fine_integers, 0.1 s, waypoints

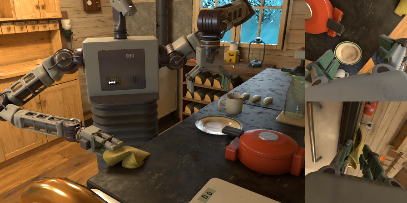R 498 -41 919, 69 72 -7, 5 4 100, 32. L 458 295 1106, 0 0 -100, 0 -100 0, 112. Camera 1309 7 1383, -94 10 -34, 12 99 -3
49813,-4103,91921,7484,18398,17239,3171,45753,29474,110622,31407,8,-28,11199

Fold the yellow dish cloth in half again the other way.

50038,-3919,92121,7529,18435,17243,1298,45738,29495,110626,31411,7,-13,11200
